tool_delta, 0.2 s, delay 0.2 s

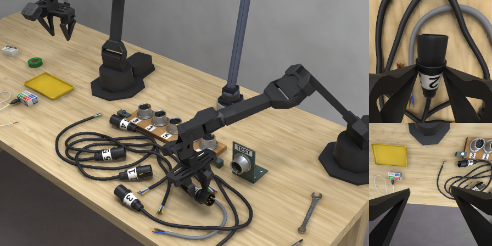R -442 749 1599, 0 100 3, 83 2 -56, 66. L -7 1018 1114, 14 99 -6, -75 7 -66, 35. Camera 1069, -3 57 82, 100 5 0

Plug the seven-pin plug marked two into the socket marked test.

R500500500500500500500 L512483488493494451496
